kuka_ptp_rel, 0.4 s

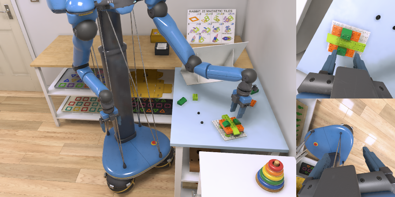R joints -2 -42 128 0 -86 2, 180 -212 734, 0 0 -100, 0 -100 0, 94. L joints 14 39 65 7 -107 -116, 635 321 874, -2 -13 -99, -97 25 -1, 48. Torso joints 646. Base. Camera 1236 -593 1756, -68 42 -60, 56 83 -5

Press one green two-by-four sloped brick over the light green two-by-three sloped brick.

R: PTP_REL {A1 -0.03, A2 0.09, A3 -0.06, A4 0.00, A5 -0.07, A6 0.03}
L: PTP_REL {A1 0.64, A2 -9.17, A3 16.84, A4 0.54, A5 -4.25, A6 16.77}
L: GRIP(84.3)
